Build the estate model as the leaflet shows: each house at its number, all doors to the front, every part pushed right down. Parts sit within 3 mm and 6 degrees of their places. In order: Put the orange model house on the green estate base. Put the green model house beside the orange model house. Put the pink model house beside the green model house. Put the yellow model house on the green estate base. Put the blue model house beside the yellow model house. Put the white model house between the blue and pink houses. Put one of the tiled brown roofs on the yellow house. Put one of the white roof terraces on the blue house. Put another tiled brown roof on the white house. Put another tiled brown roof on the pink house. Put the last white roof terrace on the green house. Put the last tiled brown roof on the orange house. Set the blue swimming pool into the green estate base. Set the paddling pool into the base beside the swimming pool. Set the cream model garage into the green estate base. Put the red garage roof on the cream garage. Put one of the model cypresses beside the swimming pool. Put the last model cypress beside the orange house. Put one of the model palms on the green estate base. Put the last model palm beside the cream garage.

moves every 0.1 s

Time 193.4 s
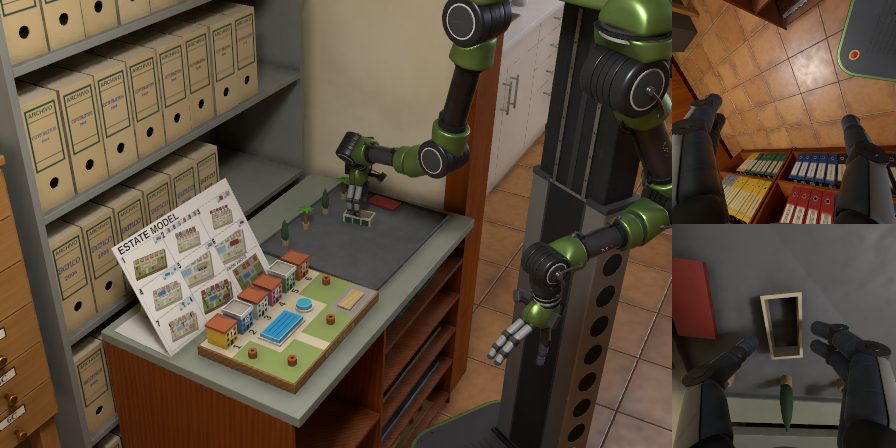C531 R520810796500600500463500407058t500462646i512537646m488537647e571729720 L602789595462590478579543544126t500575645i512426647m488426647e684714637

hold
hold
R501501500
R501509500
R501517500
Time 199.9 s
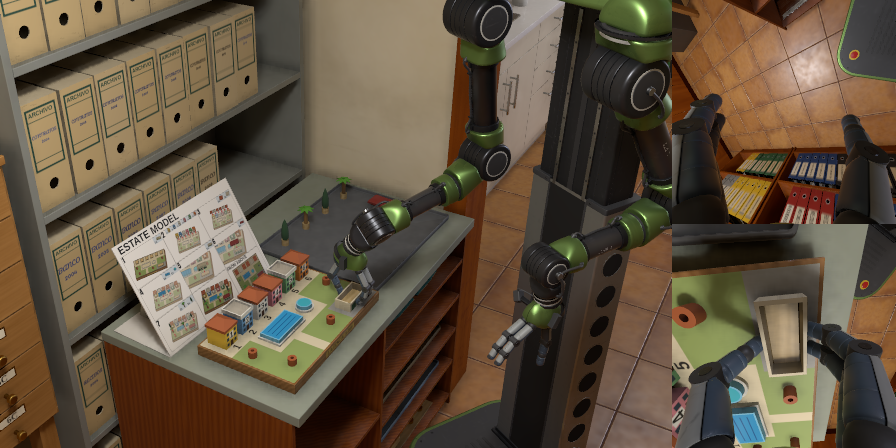C531 R512811683502600500587498451041t500471645i512530646m488529647e596729717 L602789595462590478579543544126t500575645i512426647m488426647e684714637

R500502500
Rt500511498i500489497m500488497
hold
hold
R500500500
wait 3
R500500500
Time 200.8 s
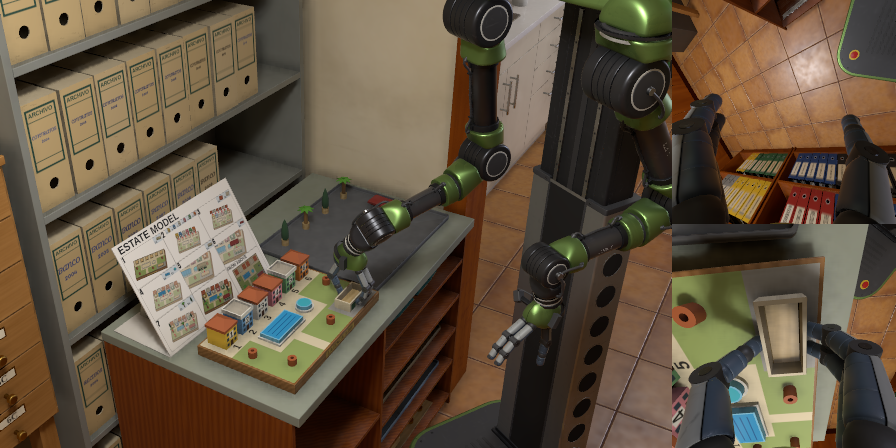C531 R512811683502600500587498451041t500471645i512529646m488529646e596729717 L602789595462590478579543544126t500575645i512426647m488426647e684714637

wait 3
Rt500509498i500493498m500493498
Rt500503500i500498500m500498500
Rt500499500i500501500m500501500
Rt500498500i500502500m500502500
Rt500496500i500503500m500503500
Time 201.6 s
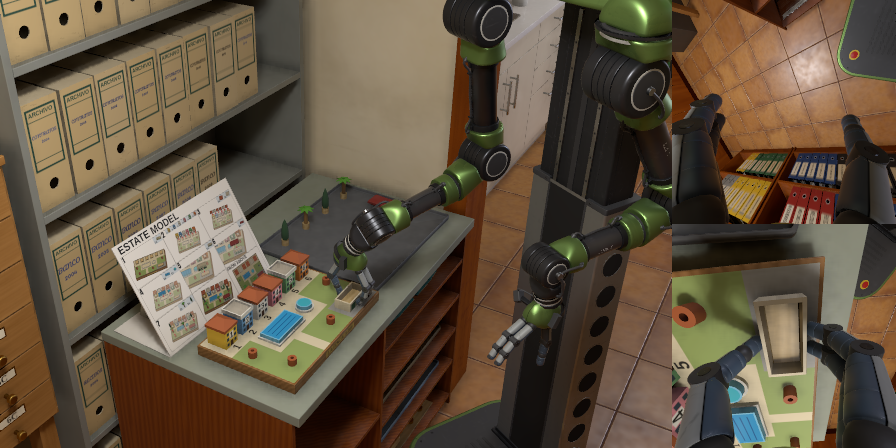C531 R512811683502600500587498451045t500469645i512531646m488531646e596729717 L602789595462590478579543544126t500575645i512426647m488426647e684714637

Rt500495500i500504500m500504500
Rt500494500i500505500m500506500
hold
Rm500503500
